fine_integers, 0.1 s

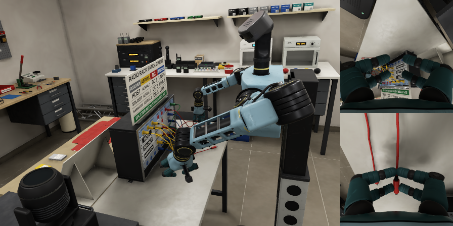R 454 -457 846, 0 -1 -100, 5 100 -1, 0, tips 19 -6 109, 19 7 109, -19 11 108, -19 -11 108. L 315 363 1045, 34 -43 -84, 79 61 0, 21, tips 19 18 109, 19 -19 109, -19 -19 109, -19 19 109. Base. Camera 15 1094 1607, 36 -85 -38, -93 -36 -8
45379,-45653,84580,755,31370,-116,0,1858,-612,10882,1857,706,10898,-1857,1149,10805,-1857,-1140,10800,31549,36271,104494,11457,23362,-3334,2081,1858,1845,10907,1857,-1856,10885,-1857,-1882,10889,-1857,1866,10869,0,0,0

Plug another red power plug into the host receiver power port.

40592,-41212,89328,344,31369,-303,57,1857,-109,10497,1857,-122,10296,-1857,440,10365,-1857,-431,10363,31500,36264,104532,11452,23359,-3319,2047,1858,1819,10898,1857,-1858,10876,-1857,-1810,10869,-1857,1869,10861,1,1,-2
